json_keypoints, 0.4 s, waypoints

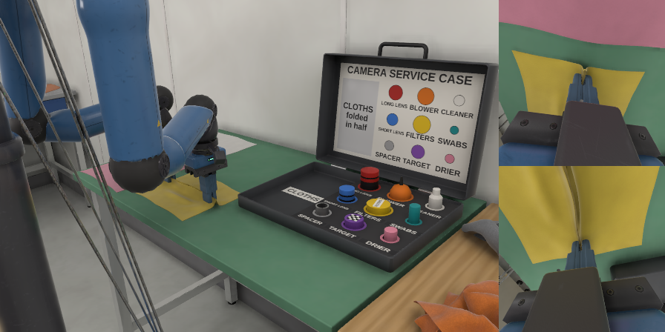R 336 -39 24, 1 0 -100, 100 -4 1, 3. L 342 158 23, 0 0 -100, 100 -4 0, 4. Base. Camera -256 -894 498, 61 71 -36, 74 -67 -6
{"right": {"points": [334.6, -39.4, 144.3, 324.2, -38.8, 24.2, 347.4, -39.8, 24.4]}, "left": {"points": [341.8, 158.0, 143.1, 353.9, 157.7, 23.1, 329.9, 158.7, 23.1]}, "base": [0.0, 0.0, 0.000]}

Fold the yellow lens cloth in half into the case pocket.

{"right": {"points": [336.1, -39.3, 184.3, 325.1, -38.9, 64.3, 346.5, -39.6, 64.3]}, "left": {"points": [342.5, 158.3, 183.1, 351.9, 157.9, 63.0, 331.9, 158.6, 63.1]}, "base": [-0.1, 0.0, 0.000]}
